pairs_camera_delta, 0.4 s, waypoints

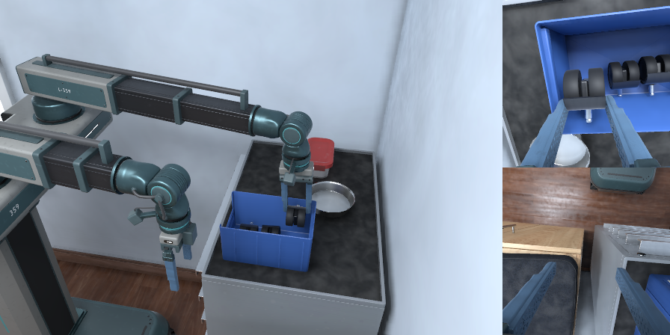R -157 228 955, 0 81 58, 19 -57 80, 80. L 120 105 1125, 7 82 57, -98 -5 20, 48. Camera 870, 0 -81 -58

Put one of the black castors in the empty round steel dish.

R: position x=+0 y=+0 z=+0 rotation rx=+0.0 ry=+0.0 rz=-0.1 | L: position x=-18 y=-7 z=-14 rotation rx=-6.9 ry=+7.0 rz=-12.4 grip=-9
